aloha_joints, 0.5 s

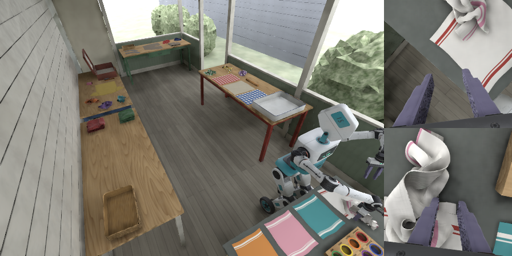R joints 101 16 -113 69 -69 72 -134, 557 -80 26, 0 9 -100, 3 -100 -9, 32. L joints 117 46 -90 111 109 -90 26, 427 152 218, 16 -14 -98, -65 -76 0, 50. Torso joints 279. Base. Camera 606 -1431 1506, -70 32 -64, 45 89 -5
[2.037, 0.801, -1.572, 1.932, 1.905, -1.574, 0.462, 0.39, 1.764, 0.276, -1.980, 1.199, -1.198, 1.251, -2.343, 0.25, 0.279, 0.000, 0.000, 0.000]

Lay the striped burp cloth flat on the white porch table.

[2.036, 0.801, -1.573, 1.930, 1.905, -1.574, 0.461, 0.39, 1.740, 0.272, -1.987, 1.193, -1.211, 1.232, -2.343, 0.25, 0.278, 0.000, 0.000, 0.000]
